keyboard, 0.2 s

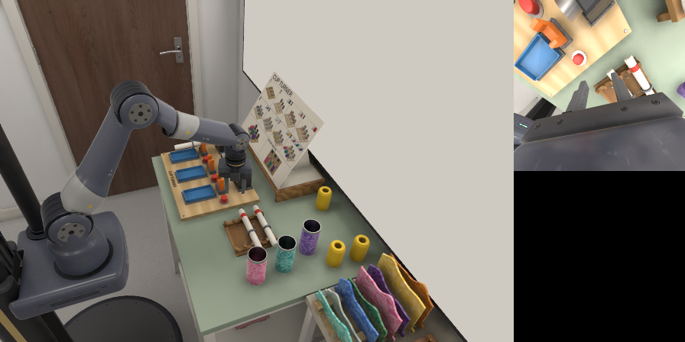R -37 861 911, 0 100 1, 100 0 0, 45. Base. Camera 977, 3 65 76, 100 -5 0

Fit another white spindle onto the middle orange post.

> d21 f12 s39 q8
